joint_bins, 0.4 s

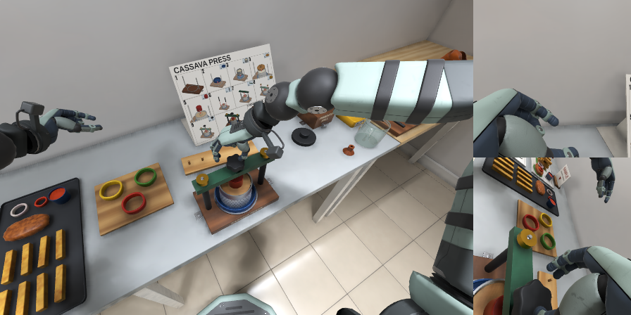R joints 135 30 54 109 25 -25 -69, 455 -23 206, 0 1 -100, 28 96 1, 45, tips 6 20 102, 20 77 105, 5 77 106, -9 34 55. L joints 143 80 51 116 41 12 -2, 549 316 271, 49 -66 -57, -81 -59 -1, 20, tips 13 -17 105, 13 -62 106, 6 -36 62, -8 -34 55. Torso joints 757. Base. Head -5 50. Camera 127 -2 606, 64 -6 -77, -9 -100 0

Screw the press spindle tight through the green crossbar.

129 127 129 129 128 129 129 255 133 119 126 128 128 128 128 128 128 128 128 128 129 130 128 129 129 128 127 63 128 128 128 128 128 128 128 128 128 128 128 128 128 128 128 128 128 128
